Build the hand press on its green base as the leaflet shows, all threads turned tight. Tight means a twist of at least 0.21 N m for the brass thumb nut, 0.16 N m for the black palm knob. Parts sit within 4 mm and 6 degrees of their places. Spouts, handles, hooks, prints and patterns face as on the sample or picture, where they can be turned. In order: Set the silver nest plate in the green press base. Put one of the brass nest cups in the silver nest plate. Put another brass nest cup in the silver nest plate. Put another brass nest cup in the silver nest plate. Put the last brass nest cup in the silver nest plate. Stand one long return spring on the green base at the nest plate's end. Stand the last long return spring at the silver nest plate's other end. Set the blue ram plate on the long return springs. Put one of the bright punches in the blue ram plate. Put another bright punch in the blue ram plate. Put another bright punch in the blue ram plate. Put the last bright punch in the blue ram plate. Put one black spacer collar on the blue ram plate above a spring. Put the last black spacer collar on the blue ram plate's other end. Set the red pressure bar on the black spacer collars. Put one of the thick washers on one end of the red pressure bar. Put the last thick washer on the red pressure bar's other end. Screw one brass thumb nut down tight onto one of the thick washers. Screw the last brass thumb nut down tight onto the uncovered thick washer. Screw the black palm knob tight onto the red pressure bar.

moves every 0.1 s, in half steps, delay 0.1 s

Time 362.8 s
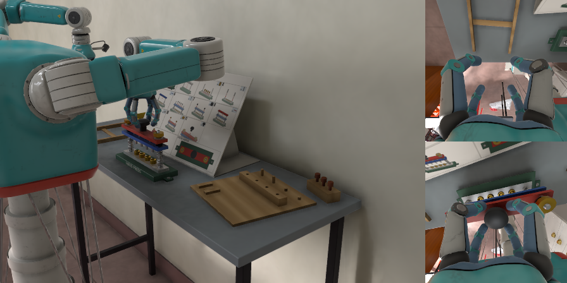C519 R449592563500600500484500401049t500469623i532500624m500531623r469500623e496538508 L390573631500600500599500487067t500540623i540500623m500460623r459500623e317515635

R500496500500396500500
R498498500502396500500
R498498500502398500500
R500498498500398500500
R500498498500396500500
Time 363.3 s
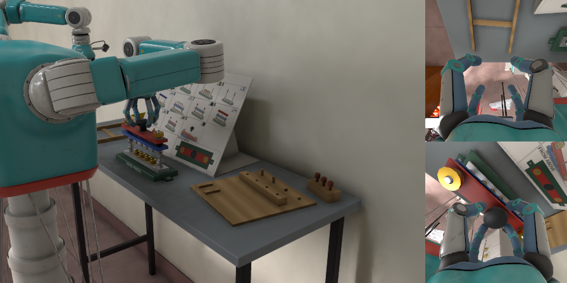C519 R449592563500600500573500432049t500469623i532500624m500531623r469500623e496539508 L390573631500600500599500487067t500540623i540500623m500460623r459500623e317515635

R498498498500396500500
R498498498500396500500
R500496500500398500500
R500496500500398500500
R500498498500396500500
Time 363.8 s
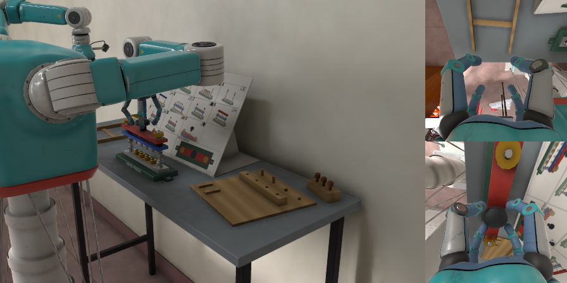C519 R449592563500600500597500523049t500469623i532500624m500531623r469500623e496541508 L390573631500600500599500487067t500540623i540500623m500460623r459500623e317515635

R500498498500396500500
R500498500500398500500
R498498500500398500500
R498498498500396500500
R500496498500396500500
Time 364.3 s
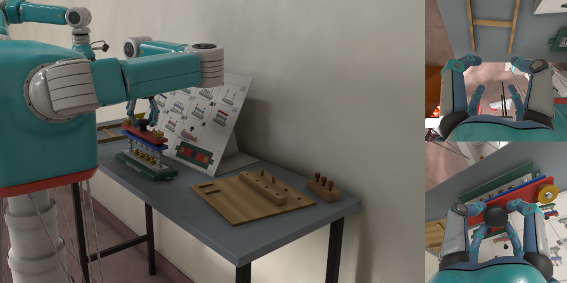C519 R449592563500600500525500597049t500469623i532500624m500531623r469500623e496542508 L390573631500600500599500487067t500540623i540500623m500460623r459500623e317515635

R500496498500396500500
R500498500500398500500
R498498500500404500500t500504500i494500500m500495500r504500500
R498498498500440500500t500505500r505500500
R500500498t500505500i494500500m500495500r505500500
